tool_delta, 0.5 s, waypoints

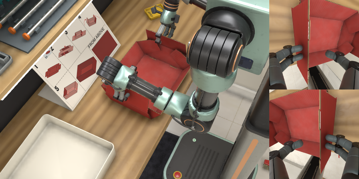R 64 1047 965, -21 91 -35, 47 41 78, 52, tips 0 -35 132, 12 35 134, -12 34 134. L -76 1047 734, 21 91 35, 47 -41 78, 53, tips 0 35 132, 12 -35 134, -12 -34 134. Base. Camera 1202, -4 82 56, 100 5 0

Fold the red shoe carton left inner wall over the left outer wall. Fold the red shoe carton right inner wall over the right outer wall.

R500565504478498491499t500499501 L500435503523499509499t500500500i500500500m500500500 B500500500
